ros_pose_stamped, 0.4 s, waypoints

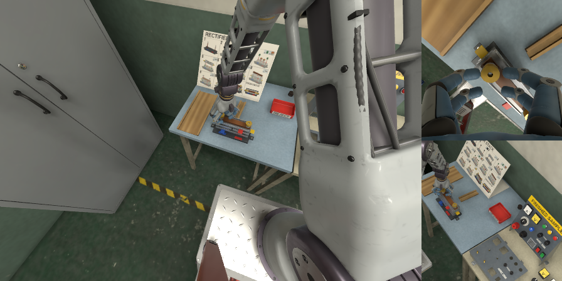R 632 289 917, 0 0 -100, 74 -67 0, 34, tips 18 -25 130, 18 25 131, -18 24 130, -18 -24 130. Camera 187 210 1502, 46 15 -88, 31 -95 0
pose: {position: {x: 0.6322, y: 0.2886, z: 0.9174}, orientation: {x: -0.913, y: -0.408, z: -0.002, w: 0.000}}
gripper: {position: 0.0340}
thumb: {thumb_x: 0.0182, thumb_y: -0.0250, thumb_z: 0.1302}
index: {index_x: 0.0184, index_y: 0.0250, index_z: 0.1307}
middle: {middle_x: -0.0184, middle_y: 0.0238, middle_z: 0.1302}
ring: {ring_x: -0.0184, ring_y: -0.0243, ring_z: 0.1301}

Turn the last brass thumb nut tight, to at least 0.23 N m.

pose: {position: {x: 0.6473, y: 0.2860, z: 0.9164}, orientation: {x: -0.633, y: -0.774, z: -0.001, w: 0.001}}
gripper: {position: 0.0336}
thumb: {thumb_x: 0.0180, thumb_y: -0.0251, thumb_z: 0.1302}
index: {index_x: 0.0184, index_y: 0.0252, index_z: 0.1310}
middle: {middle_x: -0.0184, middle_y: 0.0244, middle_z: 0.1308}
ring: {ring_x: -0.0184, ring_y: -0.0246, ring_z: 0.1302}
